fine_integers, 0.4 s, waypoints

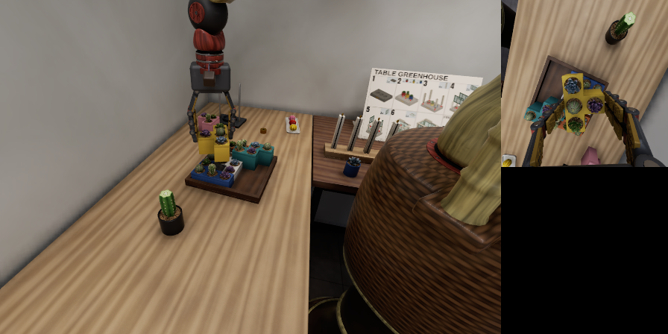R 464 379 169, 0 1 -100, 27 96 1, 82. Base. Camera -101 534 464, 74 -36 -57, -41 -91 4
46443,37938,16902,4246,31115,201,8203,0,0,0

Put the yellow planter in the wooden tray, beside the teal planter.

43933,26369,15981,11329,29349,48,7005,15,5,0
